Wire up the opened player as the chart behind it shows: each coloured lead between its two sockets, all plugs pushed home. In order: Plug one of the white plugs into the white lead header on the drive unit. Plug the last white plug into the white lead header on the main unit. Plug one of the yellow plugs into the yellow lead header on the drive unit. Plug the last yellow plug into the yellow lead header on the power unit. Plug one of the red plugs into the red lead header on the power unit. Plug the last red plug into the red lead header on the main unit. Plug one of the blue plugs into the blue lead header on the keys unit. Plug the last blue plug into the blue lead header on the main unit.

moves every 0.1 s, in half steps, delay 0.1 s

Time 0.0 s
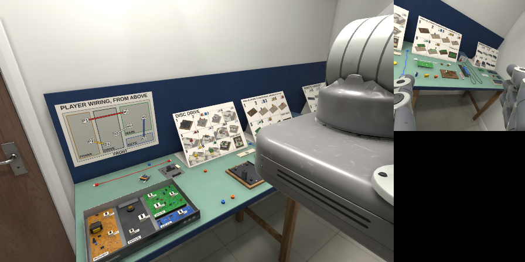C522 R676567409491515599591461514152t500408676i530590678m500590678r470590678e653465364

hold
R500504500
R500512500e500512500
R500524500e498524499
R498534499e498536499
R498544499e502544501
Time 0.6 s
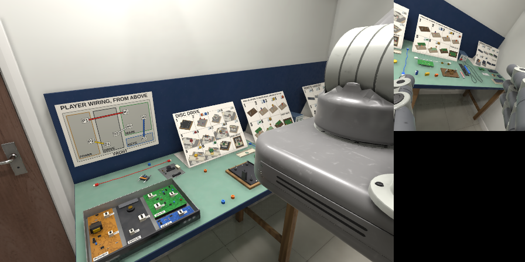C522 R677571409491515599591461514152t500408676i530590678m500590678r470590678e653468364

R500552500e506552501
R501548503e504548500
R500542500e500542500
R498538499e498538499
R498540499e500540500
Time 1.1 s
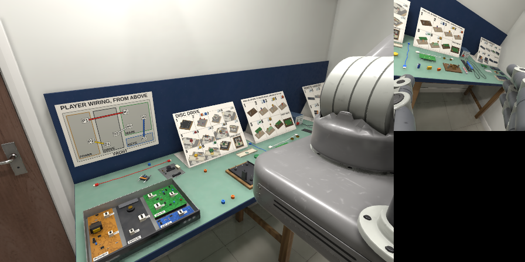C522 R676584409491515599591461514152t500408676i530590678m500590678r470590678e654481364

R500538500e500538500
R500538500e500538500
R500536500e498536499
R500540500e500540500
R500540500e500540500
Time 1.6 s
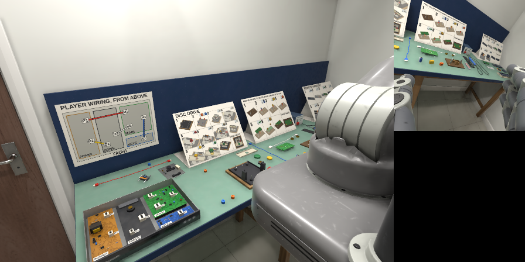C522 R676595409491515599591461514152t500408676i530590678m500590678r470590678e654492364

R500540500e500540500
R500538500e499538502
R500536500e499538502
R500536500e500538500
R498532499e498532499
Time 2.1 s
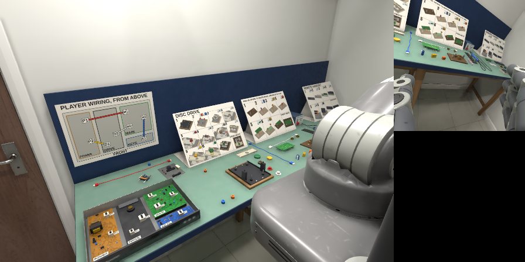C522 R677606409491515599591461514152t500408676i530590678m500590678r470590678e654503364

R498522499e494524499
R500510500
hold
hold
hold
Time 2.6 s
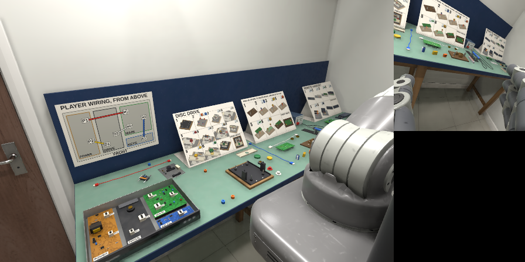C522 R676609409491515599591461514152t500408676i530590678m500590678r470590678e653508364

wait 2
Ri500505498r500505498
Ri500516492r500516492
Ri500522488r500522488
Ri500522486r500522486
Ri500516489r500516489
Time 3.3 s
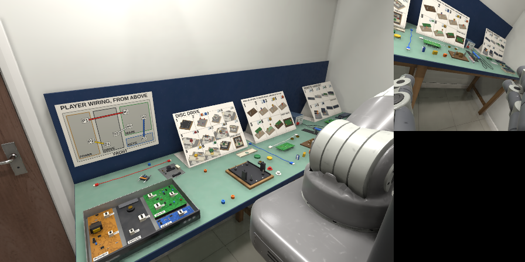C522 R676610409491515599591461514152t500408676i530608669m500590678r470608669e653508364

Ri500512491r500512491
Ri500508494r500508494
Ri500505496r500505496
R497500501t500503500m500497500
R487498518495500497500t500505502i500499500m500493503r500499500
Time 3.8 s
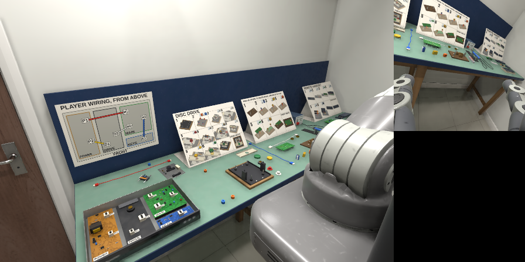C522 R676610409491515599591461514152t500407676i530624658m500590678r470624658e653508364

R473496540487498496500t500502500i500501499m500498500r500501499
R456494565479498492500t500504499i500501499m500497499r500501499e444444546
R443494583473498491500t500505499m500497498e429424534
R436494591470498489500t500510499m500490499e415416531
R433494594467496490500t500508500m500496500e398424543
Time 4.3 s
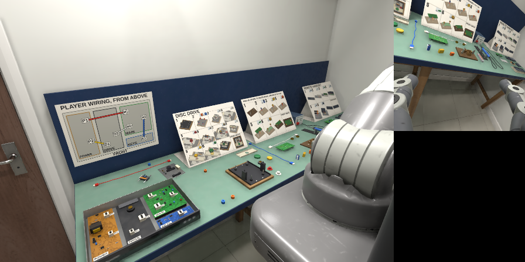C522 R666609425491531594588459522144t500415676i530625657m500582678r470625657e642497372

R432492596467496490500t500498500e385432552
R431492597466496487500t500503500m500494500
R431492597466494487500t500509500m500489500
R432492600465494489500m500489500
R433494603465494489500t500509500m500489500
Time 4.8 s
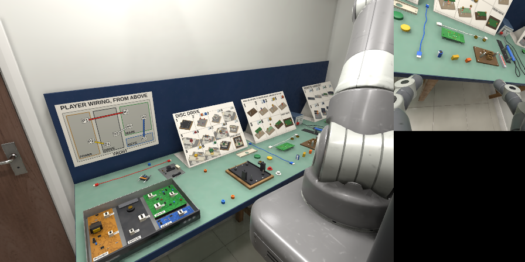C522 R647608451490559580583460540123t500424677i530625657m500571678r470625657e612481384

R430494604465492489500t500506500m500489500
R433496598467492490500t500505500m500489500
R444502590471494490500t500506499m500489500
R448508586473494491500t500508499m500488500
R447514588472492493500t500509499m500488496
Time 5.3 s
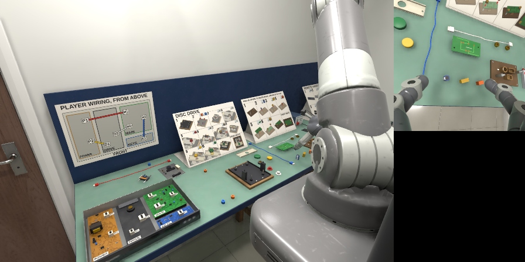C522 R630609478491581558577468556097t500434676i530625657m500554678r470625657e589478392

R446522589472492493500t500509500m500488491
R450530591471494495500t500509500m500487484
R450534591471492495500t500509500m500488486
R454534582474492494500t500509499m500490491
R461530574478494496500t500512492m500497497
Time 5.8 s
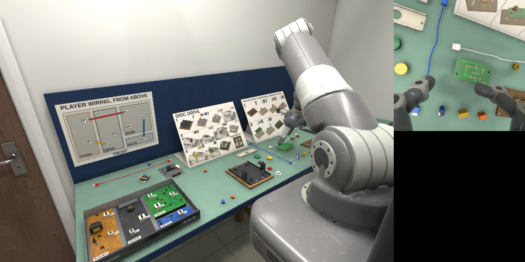C522 R615616502491594533570482569063t500446676i530625657m500533662r470625657e573496409

R464530567481494497500t500512488m500494499
R467538562484494496500t500513484
R473544549490496497500t500511488
R480544530t500509493
R490532515502500501500t500506498
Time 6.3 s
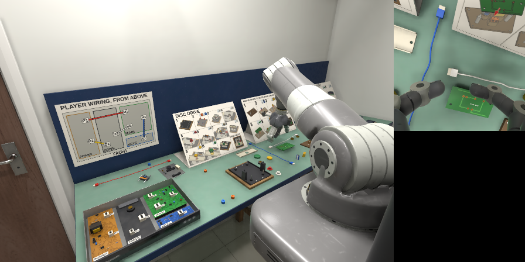C522 R606627517493598517566492574037t500466658i530625657m500526660r470625657e571523421

R496516507t500505500
Rt500496504i500498502m500494498r500498502
Rt500502501i500500501m500499500r500500501
Rm500501501
hold
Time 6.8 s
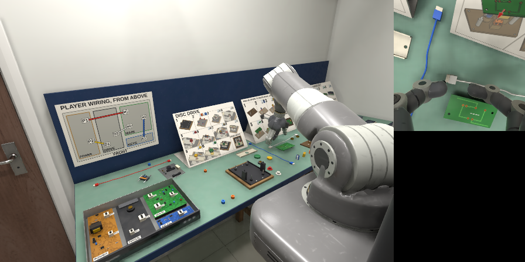C522 R606630519493598518566491574031t500469659i530625657m500523659r470625657e572527422

R500500500t500501499m500502500
R495512497496502496500i500501499r500501499
R488528492490504488500m500501500
R487534491490506488500
R489526495493504492500i500502498r500502498
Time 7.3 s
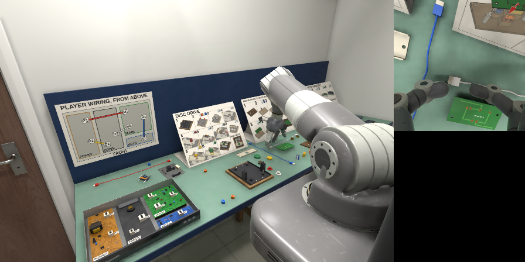C522 R604634518498599513568491573031t500471658i530623659m500526660r470623658e570530423

R497522496
R500520500
R500512500
hold
hold
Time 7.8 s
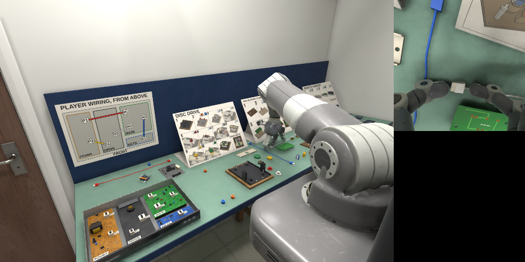C522 R604639517500599511568492573032t500471658i530623659m500526660r470623659e568535424

hold
R500502500i500503497
R500504500
hold
hold
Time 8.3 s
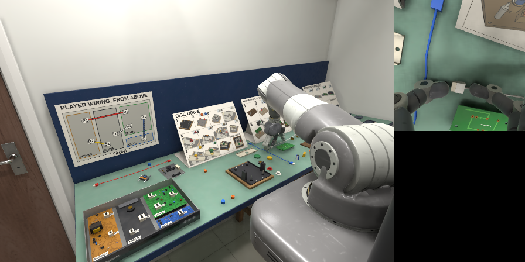C522 R603639517500599511568492573031t500471657i530623659m500526660r470623659e568535424

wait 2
Rt500499501
Rt500504501i500502498m500496500r500502498
R500502500m500495500
Rt500504500m500495500
Rt500500501m500495500
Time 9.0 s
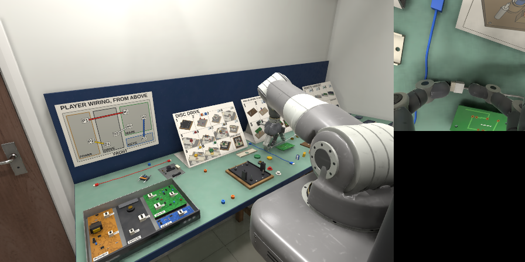C522 R603639517500599511568492573027t500474658i530622660m500524660r470622659e568535424

Rt500498500m500495500
Rm500494499
Rt500500499m500498499
Rt500503499i500502498m500495497r500501499
Rt500505499i500499501m500494497r500499501
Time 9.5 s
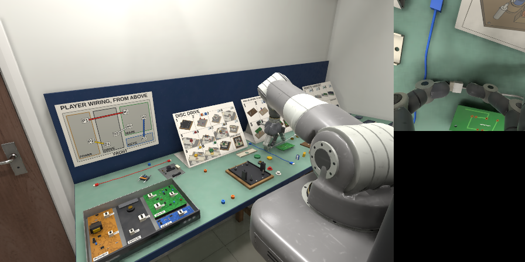C522 R604639517500599511568491573025t500472658i530621660m500521661r470622660e568535424

Rt500504499i500498502r500497502
Ri500498502r500497502
Ri500498502r500498502
Rt500503500r500494504
Ri500499501m500496499
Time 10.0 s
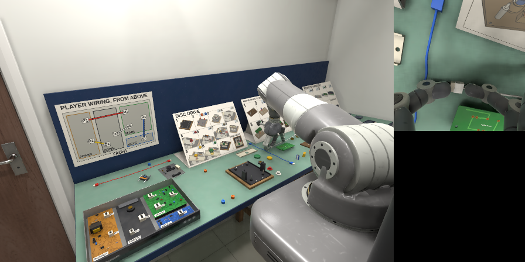C522 R603639517500599511568492573021t500475657i530618663m500519659r470618663e568535424

Rr500496503
Rt500503499r500497502
Ri500499501m500495498
hold
Rt500503499
hold
hold
Rt500503499m500496499
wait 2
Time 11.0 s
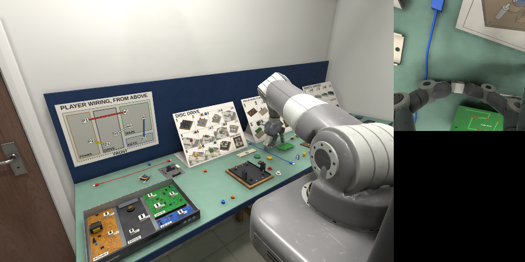C522 R603639517500599511568491573018t500476657i530617664m500517659r470610668e568535424

Rt500504500
Rt500504499
hold
Rm500496499
hold
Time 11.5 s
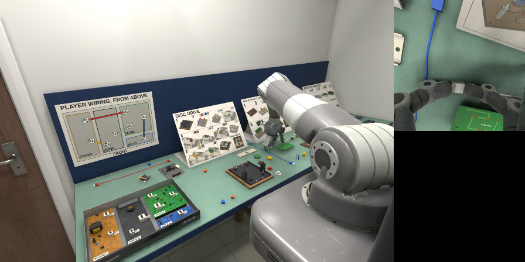C522 R603639517500599511568491573018t500476657i530617664m500517659r470610668e568535424

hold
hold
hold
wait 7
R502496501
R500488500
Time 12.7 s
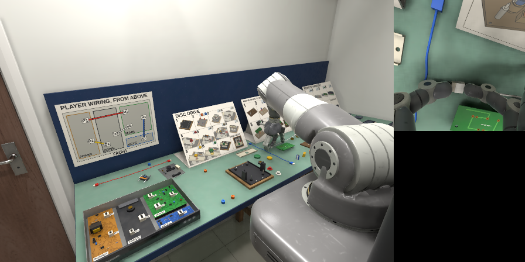C522 R603639517500599511568491573017t500476657i530617664m500517660r470610668e568535424

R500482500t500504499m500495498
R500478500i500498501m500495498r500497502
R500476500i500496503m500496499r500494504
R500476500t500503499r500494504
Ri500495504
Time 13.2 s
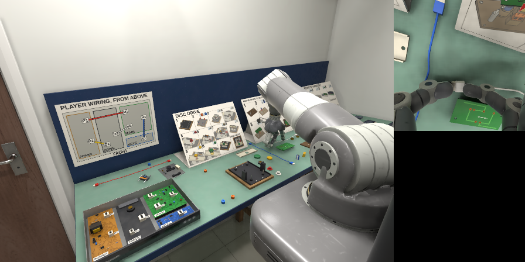C522 R604634517500599511568491573014t500478657i530614665m500516660r470608670e568532423

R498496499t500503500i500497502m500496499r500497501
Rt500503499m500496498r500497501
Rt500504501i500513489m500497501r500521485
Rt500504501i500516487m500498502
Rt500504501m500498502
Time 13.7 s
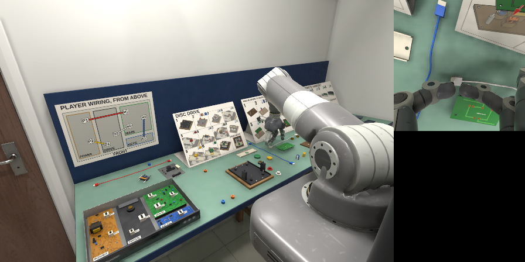C522 R603632517500599511568492573004t500482657i530610669m500510658r470607670e568530423

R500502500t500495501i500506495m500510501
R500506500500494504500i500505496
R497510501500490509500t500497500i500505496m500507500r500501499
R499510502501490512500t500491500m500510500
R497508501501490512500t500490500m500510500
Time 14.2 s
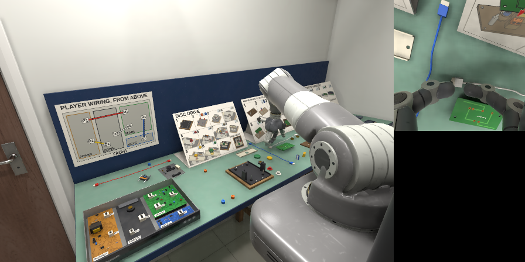C522 R603634517497599511566494575014t500480658i530623658m500518660r470624657e570531423

Rt500491500
Ri500502498
hold
hold
hold
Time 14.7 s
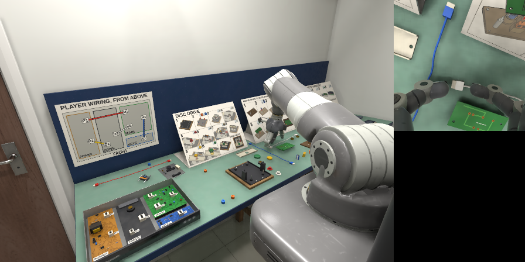C522 R603635517491599511562497578033t500471658i530623659m500527660r470625657e573532423

hold
R500510500
R500522500e496518503
R500526500
R500520500
R503510499
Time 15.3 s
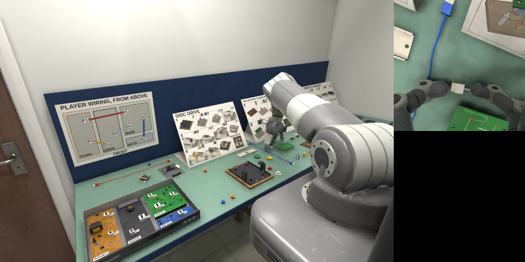C522 R603638517491599511562497578034t500470658i530623659m500527660r470625657e573535424

hold
hold
Rt500506501i500502498m500495500
hold
Rt500505500m500495500
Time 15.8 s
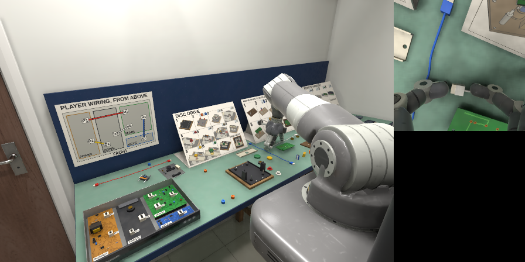C522 R603639517491599511563497578032t500472657i530623659m500527660r470625657e573536424

R500504500t500503500m500495500
Rm500495500
Rt500502500m500495500
Rt500503500m500495500
Rt500499500m500499499
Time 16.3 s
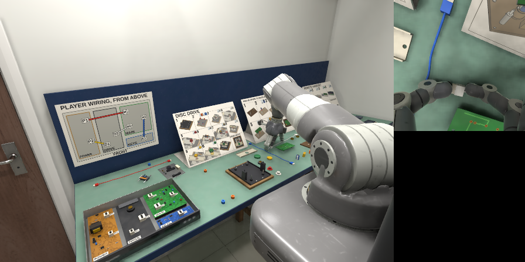C522 R603639517491599511563497578019t500477657i530622660m500519660r470625657e573536424

Rt500502499i500501499m500495497r500498502
Rt500503499i500499501m500494497r500495504
Ri500497502r500494505
Ri500497502r500494505
Ri500498502r500492506
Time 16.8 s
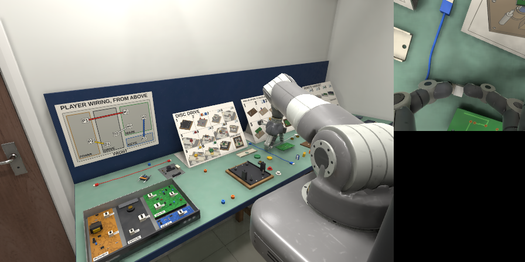C522 R603639517491599511562496578016t500477657i530619662m500517659r470622659e573536424

Ri500494504
R501500498t500504499m500495499r500492506
R499492497t500503499r500492506
R499486497t500504499i500496503
R498480499i500498502m500495498r500493505
